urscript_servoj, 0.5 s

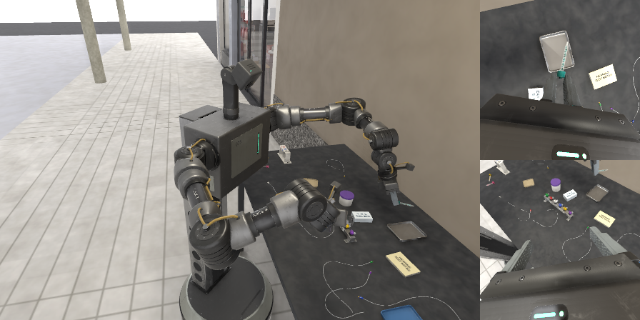R joints 87 40 -67 98 -67 29 -125, 536 -113 285, -7 77 -64, 97 19 13, 110. L joints 102 30 -106 83 -75 -12 163, 678 293 166, 40 15 -91, 35 -94 0, 14. Torso joints 756. Base. Camera 716 -849 891, -51 70 -49, 81 59 0
servoj([1.5238, 0.7047, -1.1682, 1.7182, -1.1739, 0.4984, -2.1872]) # right
rq_move(0) # right
servoj([1.7867, 0.5156, -1.8454, 1.4500, -1.3036, -0.2143, 2.8493]) # left
rq_move(222) # left
set_torso([0.756])
set_base([0.000, 0.000, 0.0000])

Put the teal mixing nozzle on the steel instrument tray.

servoj([1.5243, 0.7046, -1.1698, 1.7137, -1.1750, 0.5001, -2.1907]) # right
servoj([1.7850, 0.5101, -1.8458, 1.4382, -1.3017, -0.2115, 2.8435]) # left
rq_move(234) # left
set_base([0.009, 0.000, 0.0037])
